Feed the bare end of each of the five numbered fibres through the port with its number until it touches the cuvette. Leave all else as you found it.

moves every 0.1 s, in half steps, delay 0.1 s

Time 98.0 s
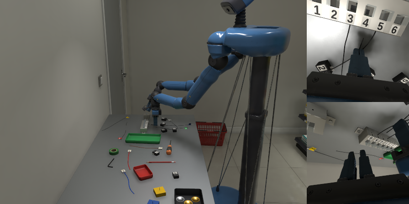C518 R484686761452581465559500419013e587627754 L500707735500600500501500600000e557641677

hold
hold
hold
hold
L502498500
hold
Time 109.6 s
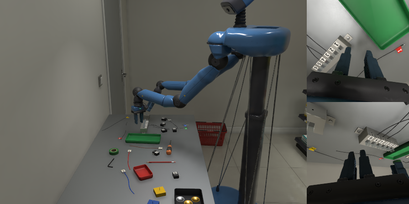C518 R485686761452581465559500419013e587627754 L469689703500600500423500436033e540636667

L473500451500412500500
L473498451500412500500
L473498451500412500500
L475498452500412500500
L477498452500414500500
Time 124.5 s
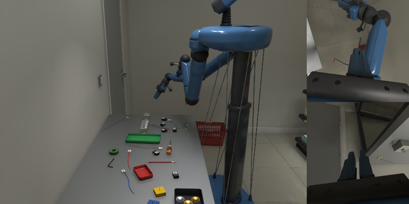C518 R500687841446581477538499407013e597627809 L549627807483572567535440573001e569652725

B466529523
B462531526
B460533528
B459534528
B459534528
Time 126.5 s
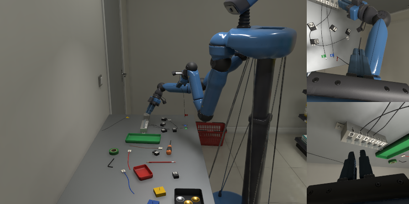C518 R486686745452581466558500418013e588627738 L542627723468571562517440578001e580652649

hold
hold
hold
L504508490498500500500
L507520483496500497500
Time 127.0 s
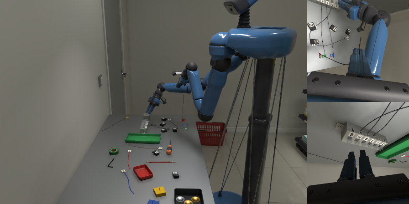C518 R486687745452581466558500418013e588627738 L542627724468572562517440578001e580652649

L510536473493500495500
L514552464489500494500
L517566456485498494500
L514574452483498493500
L496572459483498495500
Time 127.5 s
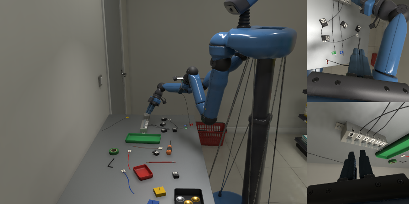C518 R486686745452581466558500418013e588627738 L545641714471579554514448584001e586656635

L476566472483498495500
L453560489480498497500
L435554502478498497500
L426552509481498495500
L424554510483498495500
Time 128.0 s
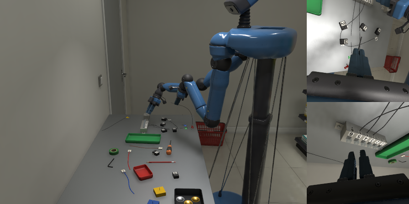C518 R486686745452581466558500418013e588627738 L534658710474589538511463592001e583656637

L427556511483498495500
L431558512483498493500
L433562512483500493500
L435566512483500491500
L440570511485498490500
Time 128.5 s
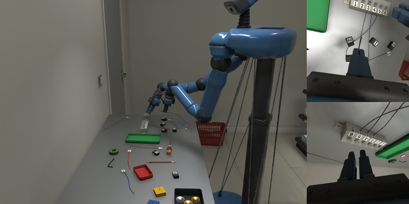C518 R486686745452581466558500418013e588627738 L514675713480595522508479597001e572652646

L446572510487500490500
L455576505487500490500
L463576502487500490500
L472570500487500490500
L478562499487500490500
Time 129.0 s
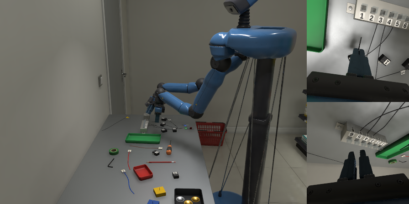C518 R486686745452581466558500418013e588627738 L501696715491599509506491599001e562646654

L482550497488500488500
L486536496488500488500
L490522496
L494512497
L498504498500500500500
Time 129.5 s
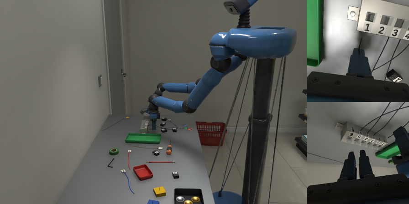C518 R486687745452581466558500418013e588627738 L497707714500600500505500600001e555641659

hold
hold
hold
L497500506
L493500509
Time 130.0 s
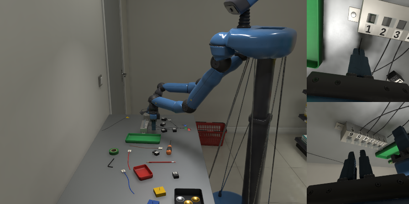C518 R486686745452581466558500418013e588627738 L497707714500600500505500600001e555641659

L491500509
L493500505
L495498503
hold
hold
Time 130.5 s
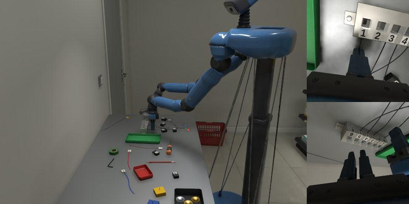C518 R486686745452581466558500418013e588627738 L495707716500600500505500600001e553639661

hold
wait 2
L500500498
hold
hold
L500498500
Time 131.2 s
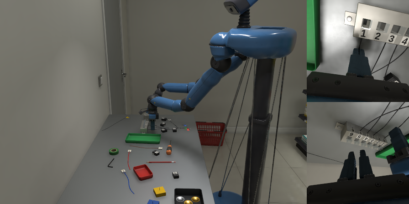C518 R486686745452581466558500418013e588627738 L495707715500600500505500600001e553639661

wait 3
L498498500
L496498499
L494500499
L494500499
hold
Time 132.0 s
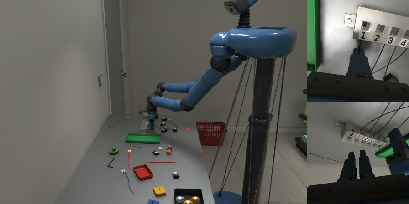C518 R486686745452581466558500418013e588627738 L494707715500600500506500600001e552639661

hold
hold
hold
L496500499
L492500501
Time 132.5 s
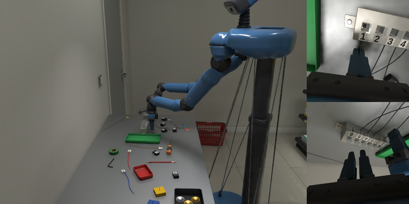C518 R486686745452581466558500418013e588627738 L494707715500600500506500600001e552639661

L490498500
L490498500
L490500500
L490500500
L490498500
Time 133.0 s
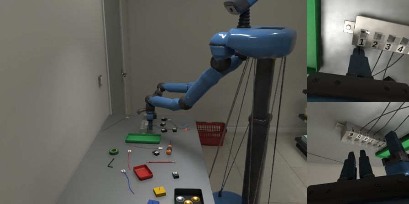C518 R486686745452581466558500418013e588627738 L491707715500600500506500600001e549636663

L492498501
hold
L498500500
hold
hold
hold
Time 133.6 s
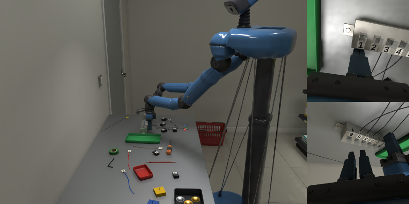C518 R486686745452581466558500418013e588627738 L490707716500600500506500600001e548635663

hold
hold
hold
hold
L500500500500500502512
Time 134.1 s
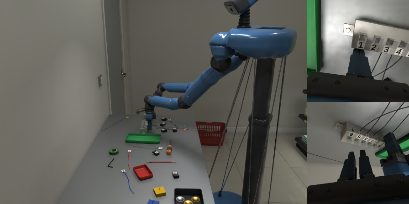C518 R486686745452581466558500418013e588627738 L489707716500600500506500600001e548635663

hold
L498500500500500500500
hold
hold
hold
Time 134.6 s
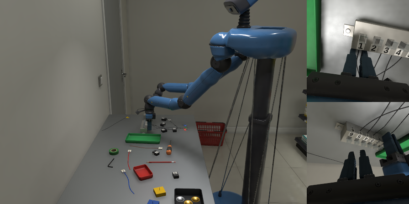C518 R486686745452581466558500418013e588627738 L489707716499600500505500600013e548635663

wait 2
R504498511500506500503 L502494500
R510496526502514498507 L500488500
R519496549503524496500 L502476498
R526494569503536496506 L504462499
R533490588503546494500 L510448502500498500500
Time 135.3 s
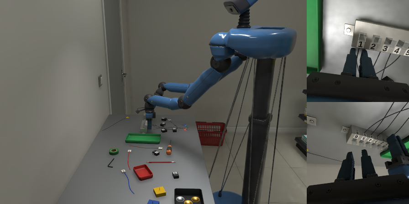C518 R488686753449582474546500411025e593632739 L489703715499600500505500600013e549637662

R537490599501550492506 L517438509500492498500
R539490603501552492500 L525440520499480494500
R541490603501554492500 L529446535500466490500
R545490602501554492500 L532454556502448484500
R552490597501554492500 L536460570505434481500
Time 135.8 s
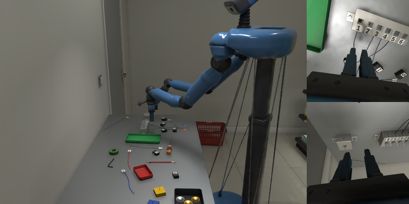C518 R499683781449586500498499400031e600635743 L495688721504600501485500599013e549634666

R558492594499554492500 L534464578507428479500
R561490590497554491503 L536466580511426479500
R565488589497554491500 L536466582515424482500
R567488589497554493500 L535466584517424484500
R568490585497554493500 L537466585518424487500
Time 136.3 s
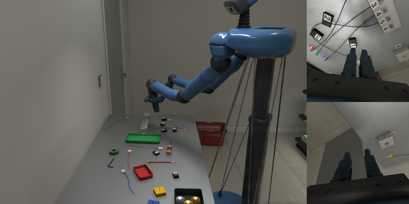C518 R516680806462590522449499414034e604636748 L505679743517597519425500566013e549629673

R570490582495554493500 L542466581520424489500
R577488577495554493500 L546466580521424493500
R582488573495554495500 L546466580523424495500
R584488570493554495500 L547466578523424497500
R585490568493554495500 L545466576522424501500
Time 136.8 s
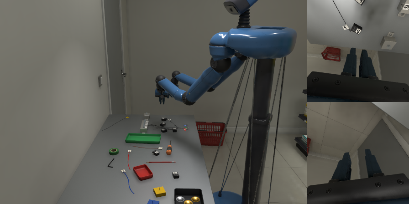C518 R537678828481593532413499451034e607633756 L517669766500590545400500500013e561635675

R585490566492554497500 L540468569519432505500
R586488562492556497500 L532474556517442505500
R588488556492556499500 L522480538514458504500
R591488553492554499500 L515488523508474503500
R594490547492554499500 L507494509504488503500
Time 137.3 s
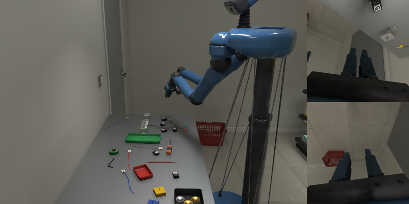C518 R559675844498595530400499496034e610629765 L526663781473582550413501451013e570635679

R596488543492556501500
R597488541491556503500 L500498500500500500500
R597488541493554503500 L500498500
R597488537493554503500
R598490531493556503500
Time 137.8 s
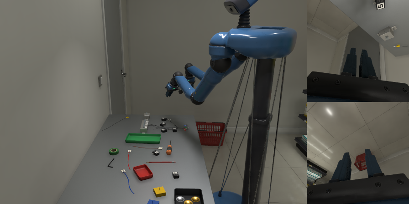C518 R588672857511598519414500552034e620624777 L526662782469581550415500447013e571635680

R599488526493556505500
R600488520495556505500
R600486520495556505500
R600486520495556507500
R601488516497556508500
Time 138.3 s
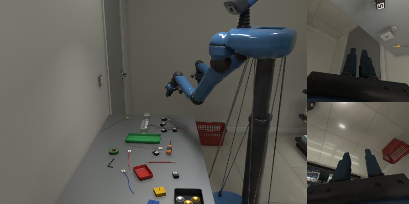C518 R615669863513599506454500589034e632620784 L526662782469581550415500447013e571635680

R602490510499556508500
R602488506499556508500
R601488502499556508500
R602486498501558508500
R600488495501556508500
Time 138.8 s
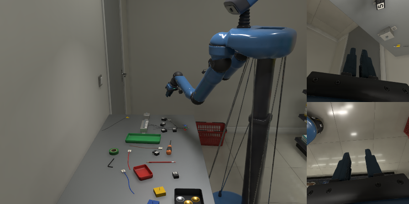C518 R643666865506600500506500600034e647621787 L526662782469581550415500447013e571635680

R590490496501550508500
R577490498501542506500
R555494498502530502500
R533496499502520500500
R514498500
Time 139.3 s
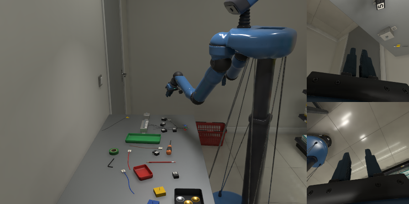C518 R664664865500600500544500590034e658621787 L527662782469581550415500447013e571635680

hold
R500498500500500500500
hold
R500500498 L500500498
R500508498e500510498 L500508498e500508500
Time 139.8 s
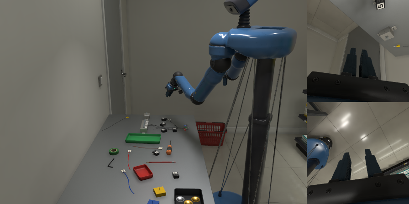C518 R665663865500600500547500588034e658621787 L526662782469581550415500447013e571635680

R500522500e500524500 L500522500e500522500
R500536500e500536500 L500538500e500536500
R500548500e500542498 L500548500e500542498
R500552500e500542498 L500550500e500542498
R500544500e500540500 L500542500e500540500
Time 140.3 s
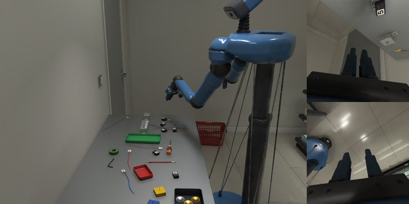C518 R665673865500600500547500588034e658628786 L526671782469581550415500447013e572642680

R500536498e500540500 L500538500e500540500
R500536498e500540500 L500538498e500540500
R500538498e500540500 L500538498e500540500
R500540500e500540500 L500538500e500540500
R500538500e500540500 L500538500e500540502
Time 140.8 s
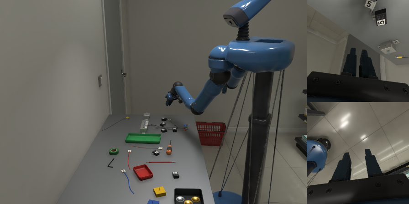C518 R665685865500600500547500588034e658641786 L526683782469581550415500447013e572655680

R500530500e500538502 L500532500e500538502
R500516500e500528502 L500516500e500528502
hold
hold
hold
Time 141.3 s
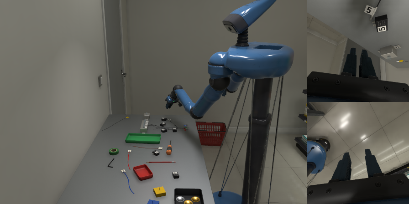C518 R665689865500600500547500588034e658647787 L526688782469581550415500447013e571661680

hold
hold
B500499502
B500497508
B500495516
B501492524
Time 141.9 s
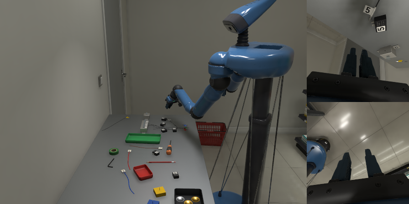C518 R662689866500600500545500589034e655647788 L525688781468581549416500445013e572661679

B501489532
B501486540
B501484547
B502481553
B502479559
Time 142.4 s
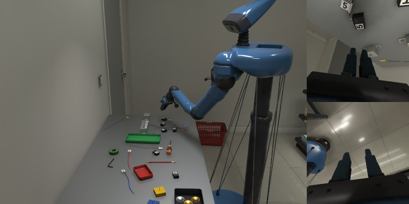C518 R638689873500600500533500594034e642647794 L513688771462581545424500435013e572661677

B502478565
B502477569
B503475574
B503474577
B503473579
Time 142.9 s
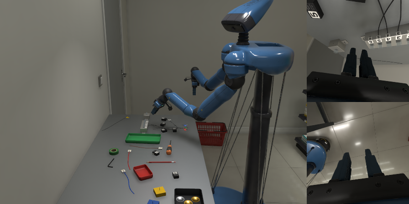C518 R584689877500600500506500600034e606647803 L492688744451581533445500416013e576661669

B503472581
B503472582
B503472582
B503472580
B503473579
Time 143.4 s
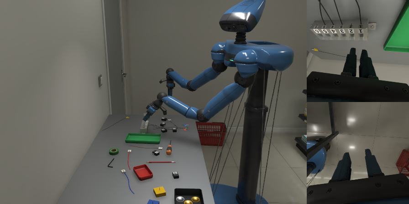C518 R525689864500600500475500597034e569647801 L479688709443581516473500404013e581661664

B503474577
B503475574
B503476570
B502478566
B502479560
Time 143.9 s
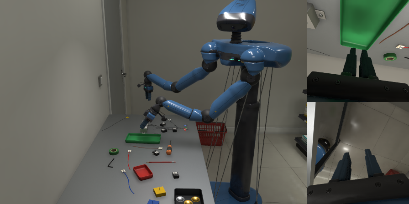C518 R477689836500600500449500586034e538647788 L476688675441581499501500400013e587661660

B501481554
B501484547
B501487540
B501489533
B501491525
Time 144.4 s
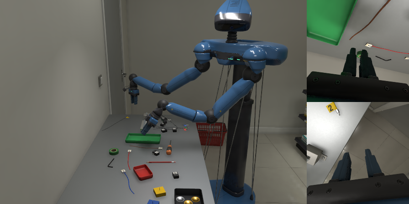C518 R451689812500600500434500575034e521647777 L480688653442581489520500402013e591661659

B500494517
B500497509
R502498500
B500499501
B500499503
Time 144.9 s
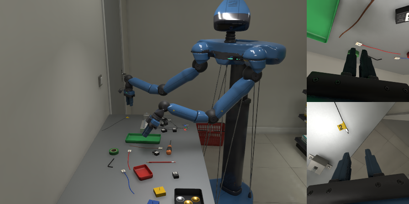C518 R445689805500600500430500572034e517647774 L481688648443581486524500403013e592661659

B500499504
B500498505
B500497507
B500497509
B500497510
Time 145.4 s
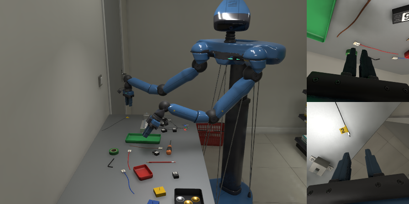C518 R443689802500600500429500570034e515647772 L482688645443581485526500404013e593661659

B500496511
B501495512
B501495514
B500495515
B500495515
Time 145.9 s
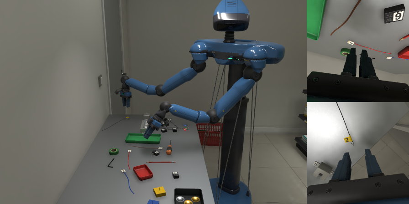C518 R437689794500600500426500567034e511647768 L484688640444581482531500405013e594661659

B500495515
B500495516
B500494517
B501494518
L500500500 B501494518
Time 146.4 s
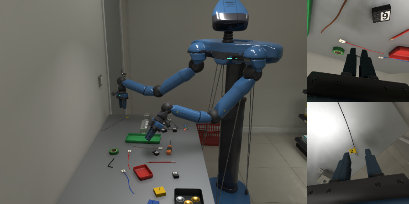C518 R431689784500600500422500562034e506647763 L487688633445581479537500407013e595661659

B500494517
B500494517
B500494517
B500494517
B500494516
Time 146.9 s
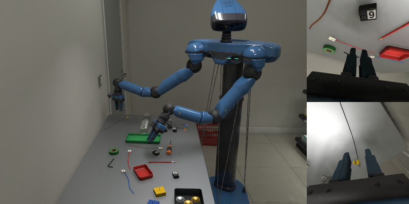C518 R425689773500600500418500557034e501647757 L490688626447581475543500410013e597661659

B501495516
B501495515
B500495514
B500495513
B500496512
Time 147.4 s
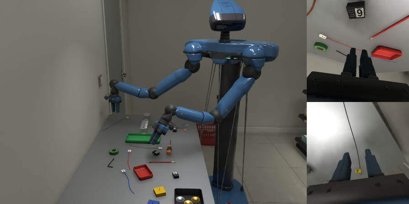C518 R420689763500600500414500552034e497647751 L494688620448581472548500412013e598661659

B500496511
B500497510
B500497509
B500498507
B500498505
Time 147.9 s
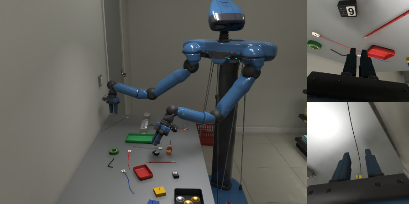C518 R417689757500600500413500549034e495647748 L496688616449581470551500414013e599661659

B500499504
hold
B500500501
hold
hold
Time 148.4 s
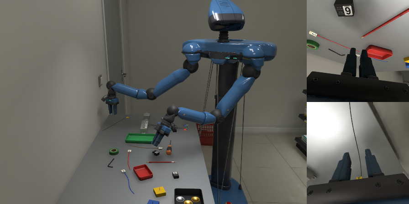C518 R416689754500600500412500548034e494647746 L497688615450581470552500415013e600661659

hold
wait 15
R498504498
R497512493500500500497
R496524487
R495534481
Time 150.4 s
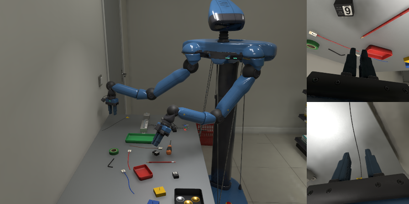C518 R416691753500600500412500548034e494647746 L497688615450581470552500415013e600661659

R492542476
R490546476
R489544478
R491538480500500502497
R494526485
